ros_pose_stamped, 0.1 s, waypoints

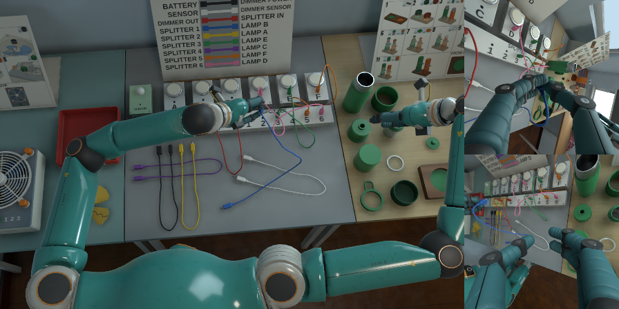R 438 -531 283, 34 48 -81, 16 -88 -45, 21, tips 0 -19 146, 12 18 147, -12 19 147. L 520 -233 236, 41 -64 -65, 20 -63 75, 0, tips 0 10 145, 12 1 144, -12 -11 147. Base. Camera -19 -120 1270, 37 -3 -93, -8 -100 0
right_pose: {position: {x: 0.4382, y: -0.5312, z: 0.2827}, orientation: {x: -0.951, y: -0.036, z: -0.186, w: 0.243}}
right_gripper: {position: 0.0209}
right_thumb: {thumb_x: 0.0000, thumb_y: -0.0194, thumb_z: 0.1455}
right_index: {index_x: 0.0115, index_y: 0.0183, index_z: 0.1467}
right_middle: {middle_x: -0.0115, middle_y: 0.0189, middle_z: 0.1467}
left_pose: {position: {x: 0.5199, y: -0.2333, z: 0.2361}, orientation: {x: 0.891, y: 0.178, z: 0.152, w: 0.390}}
left_gripper: {position: 0.0000}
left_thumb: {thumb_x: 0.0000, thumb_y: 0.0098, thumb_z: 0.1454}
left_index: {index_x: 0.0115, index_y: 0.0011, index_z: 0.1436}
left_middle: {middle_x: -0.0115, middle_y: -0.0112, middle_z: 0.1469}
base: {forward: 0.0000, left: 0.0000, turn_left: 0.000}

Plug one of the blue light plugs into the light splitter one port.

right_pose: {position: {x: 0.4384, y: -0.5307, z: 0.2828}, orientation: {x: -0.951, y: -0.042, z: -0.188, w: 0.240}}
right_thumb: {thumb_x: 0.0000, thumb_y: -0.0196, thumb_z: 0.1456}
right_index: {index_x: 0.0115, index_y: 0.0183, index_z: 0.1469}
right_middle: {middle_x: -0.0115, middle_y: 0.0195, middle_z: 0.1470}
left_pose: {position: {x: 0.5365, y: -0.2307, z: 0.2088}, orientation: {x: 0.872, y: 0.305, z: 0.066, w: 0.378}}
left_thumb: {thumb_x: 0.0000, thumb_y: 0.0014, thumb_z: 0.1416}
left_index: {index_x: 0.0115, index_y: 0.0017, index_z: 0.1427}
left_middle: {middle_x: -0.0115, middle_y: 0.0034, middle_z: 0.1401}
base: {forward: 0.0000, left: 0.0006, turn_left: 0.000}
